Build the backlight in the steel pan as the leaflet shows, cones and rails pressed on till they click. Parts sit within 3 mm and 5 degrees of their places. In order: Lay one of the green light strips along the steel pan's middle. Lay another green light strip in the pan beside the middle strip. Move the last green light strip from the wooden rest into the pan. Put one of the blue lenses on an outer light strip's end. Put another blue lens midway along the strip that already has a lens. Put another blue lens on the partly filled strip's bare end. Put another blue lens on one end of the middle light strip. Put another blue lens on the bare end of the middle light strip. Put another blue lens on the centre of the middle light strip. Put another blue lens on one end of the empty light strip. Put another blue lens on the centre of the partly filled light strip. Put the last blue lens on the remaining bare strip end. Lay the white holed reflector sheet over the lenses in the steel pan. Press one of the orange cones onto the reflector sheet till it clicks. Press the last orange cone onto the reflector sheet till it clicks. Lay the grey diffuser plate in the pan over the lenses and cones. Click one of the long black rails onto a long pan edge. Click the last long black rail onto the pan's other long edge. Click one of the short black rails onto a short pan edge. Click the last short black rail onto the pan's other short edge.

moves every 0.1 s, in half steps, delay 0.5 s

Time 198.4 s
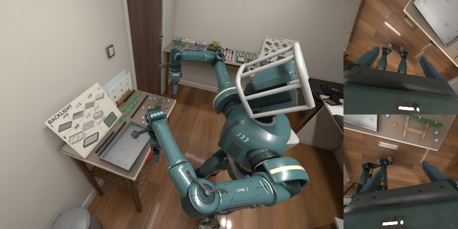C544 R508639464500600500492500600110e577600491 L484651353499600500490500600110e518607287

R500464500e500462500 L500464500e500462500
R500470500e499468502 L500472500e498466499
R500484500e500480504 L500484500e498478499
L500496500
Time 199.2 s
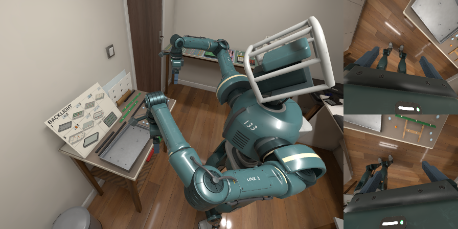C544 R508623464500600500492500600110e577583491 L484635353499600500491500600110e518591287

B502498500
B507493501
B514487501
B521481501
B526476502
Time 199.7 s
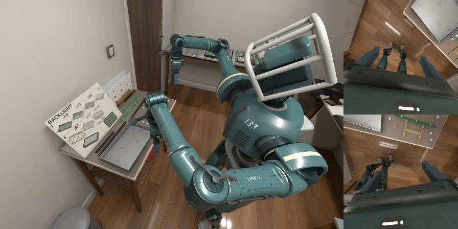C544 R508623464500600500492500600110e577583491 L485635353499600500490500600110e518591287

B531471503
B534468502
B536466502
B537466503
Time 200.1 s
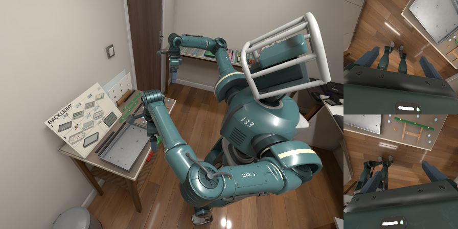C544 R501623469500600500492500600110e570583495 L477635358499600500490500600110e512591291

B537466503
B536467503
B533469502
B530473502
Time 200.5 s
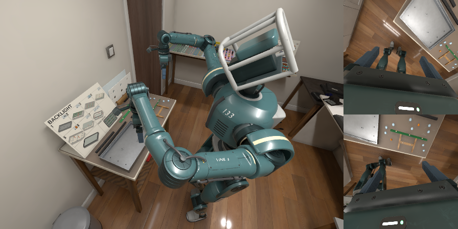C544 R486623480500600500491500600110e554583507 L463635369499600500490500599110e497591303

B525477502
B519482502
B513488501
B507494500
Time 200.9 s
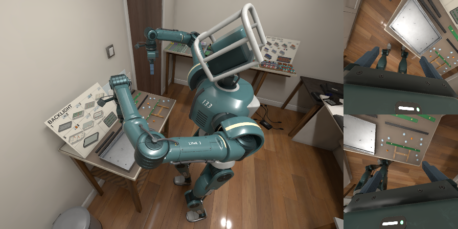C544 R467623492500600500490500600110e536583520 L446635381499600500489500599110e481591315

hold
hold
hold
hold
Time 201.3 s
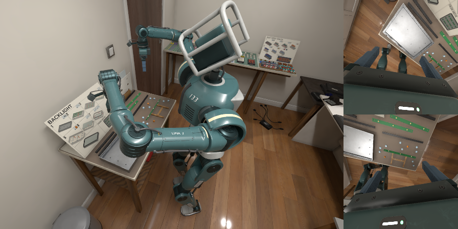C544 R457623499500600500490500599110e525583527 L435635388500600500488500599110e471591322

hold
R488526505499490502460 L516496474499496502500
R475554509497478505460 L534492445498492504500
R464580513494470506460 L547490423499490506500
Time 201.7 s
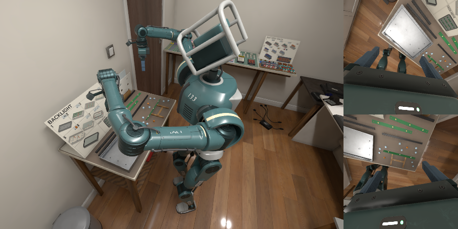C544 R457623499500600500490500599110e525583527 L436635387499600500488500599110e471591322

R455598517494464506460 L557488406498486508500
R451608519495460509460 L563486398495484509500
R451610519495458509460 L566486392496486507500
R449610520494456511460 L569486392496486507500
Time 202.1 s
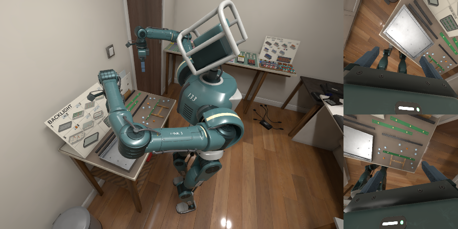C544 R454628500498600499482501598098e523588529 L439634382498600500485500599110e473590316

R448612518494458508467 L566486392496484507500e590500412
R449612518494458508500 L566486392496484507500e600502417
R449610518495458509500 L566486392496484507500
R449608518494458511500 L566486392496484507500
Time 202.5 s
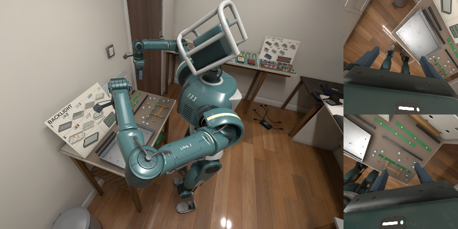C544 R444651504494600493454503589062e519604530 L452631360491600497475500597110e485590293

R450610517494458511500 L566486392495486509500
R454606519495458509500 L563488398494486506500
R459596517496464507500 L559488407495486504500
R472578510497478505500 L547490425497490505500
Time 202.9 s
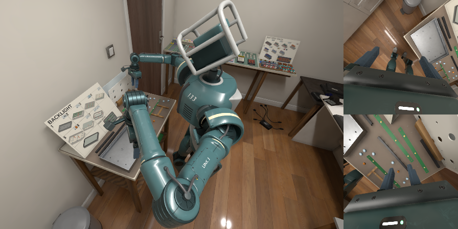C544 R433675509491599486428504569029e512627526 L466628337485599494464500593110e506592274

R486556504500490504500 L532492449498492504500
R495532504 L517496473
R498518504500500500500
R499508502
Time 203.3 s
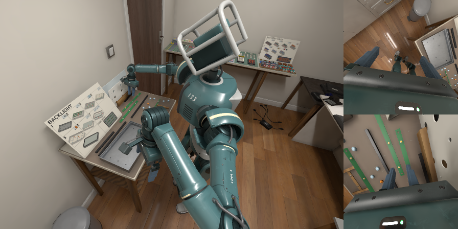C544 R423698513491597478410501544029e503641518 L479625314480597490454500589110e532598264

hold
R500500500
hold
hold
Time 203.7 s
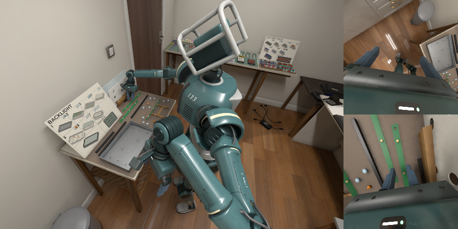C544 R421707514490597478408500540029e500644514 L484624307479597488451500587110e541601263

R503504477508498498500
R507508452516496495500
R511510433523494492500
R512510427525494491500
R510510435523496492500
R506506454516498495500
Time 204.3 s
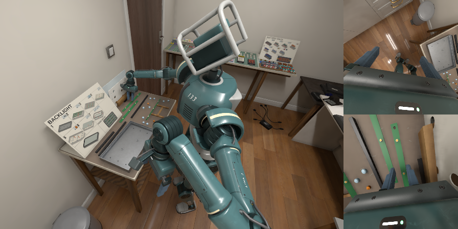C544 R421707514490597478408500540029e500645514 L484624307479597488451500587110e541601263

R504504471508498498500
R504502484
R502502492
hold
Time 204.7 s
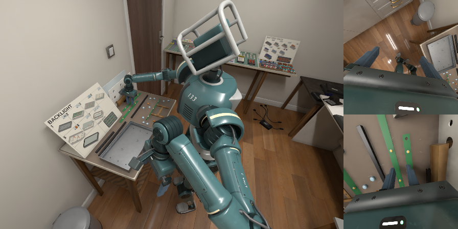C544 R423710499497600495407500536029e498648511 L484625307479597488451500587110e541601263

hold
R500500500
hold
hold
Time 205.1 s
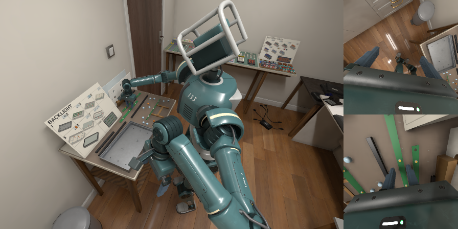C544 R424711493499600500407499536029e497649510 L484624307479597488451500587110e541601263

R500510500
R497520501
R497524501
R497522501
R499518502
R499512502
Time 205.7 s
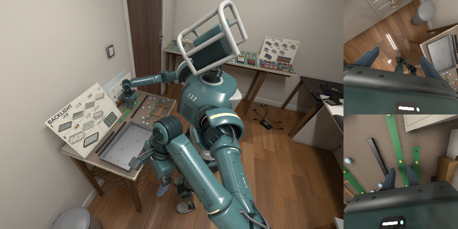C544 R424712493500600500407500536029e497649509 L484624307479597488451500587110e541601263

hold
hold
hold
R500500500500500500484
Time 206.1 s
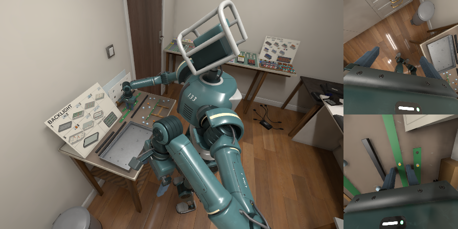C544 R424716493500600500407500536029e496651508 L484624307479597488451500587110e541601263

hold
hold
hold
hold
hold
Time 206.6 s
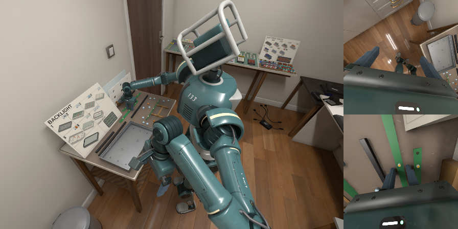C544 R423717494499600500407499536021e496651508 L484624307479597488451500587110e541601263

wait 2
R500472500
R500442496
R503424477
R508426450
R516454418501502498500
R521484391
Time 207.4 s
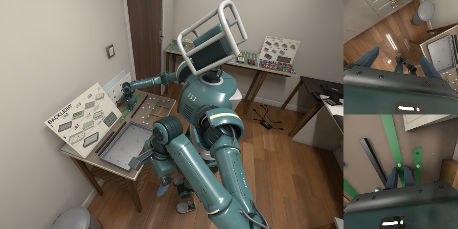C544 R424715493499600500407500535017e497650508 L484624307479597488451500587110e541601263

R523500379500502500500
R523500381500504500500
R523500383
R524500382498502499500
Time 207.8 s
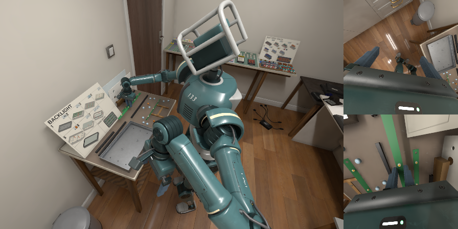C544 R425701483499600500407499536017e495648509 L484624307479597488451500587110e541601263

R524500382497502501500
R523500379
R523500383500502500500
R523500383500504500500
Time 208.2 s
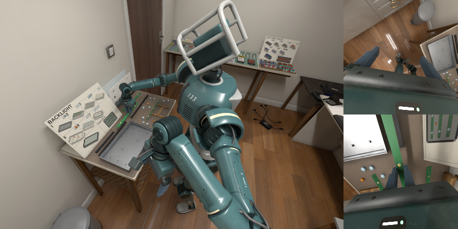C544 R429701460500600501408499538017e490655499 L484624307479597488451500587110e541601263

R522502387
R520506402
R514520435
R507532465
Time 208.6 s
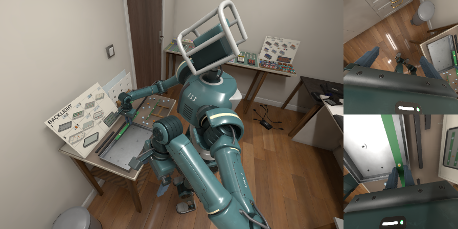C544 R434701431500600500408500539017e485661484 L484624307479597488451500587110e541601263

R502528488498502499500
R502518496
R500508500
hold
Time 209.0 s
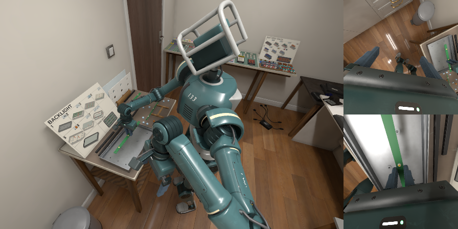C544 R438702411500600501409500541017e481664469 L484624307479597488451500587110e541601263

hold
hold
R500500500
hold
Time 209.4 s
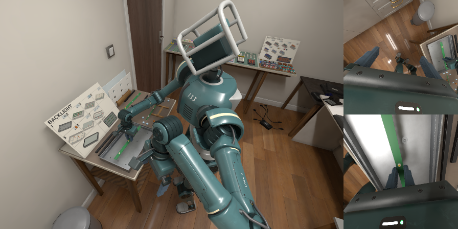C544 R438708409500600500409500541017e482665468 L484624307479597488451500587110e541601263

hold
R502516501
R504532502
R504536502
R502530501
R502524501500498500500
R502516501
